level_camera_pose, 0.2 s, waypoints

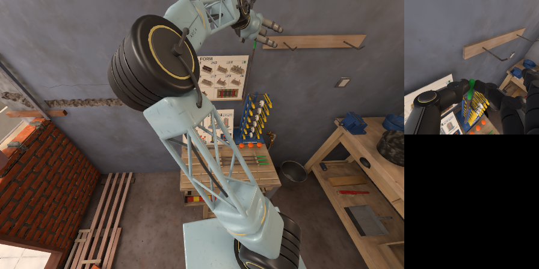R 260 242 872, 56 46 69, 79 -6 -61, 3, tips 0 -14 174, 30 100 175, 0 12 177, -30 100 175. Base. Camera 1078, 0 74 67, 100 0 0
R565561468556546569579494439003t500500500i500500500m500500500r500500500 B500500500

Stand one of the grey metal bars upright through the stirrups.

R572554471557544570579494439000t500528484m500456470
